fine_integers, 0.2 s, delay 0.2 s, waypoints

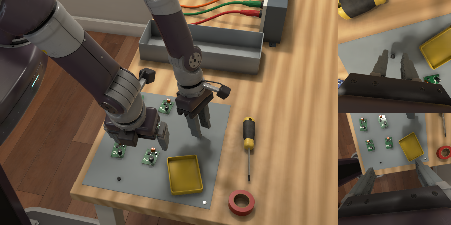R 408 21 197, 2 33 -94, 100 0 2, 94. L 506 215 44, 22 -11 -97, -42 -91 1, 32. Camera 621 -530 890, -18 67 -72, 97 24 -2
40810,2070,19653,-20417,-20536,-3732,9400,50602,21516,4353,29869,-6595,3679,3223

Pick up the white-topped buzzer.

40726,2132,19676,-20414,-20537,-3744,9400,50734,21683,3748,29929,-6400,3820,3223
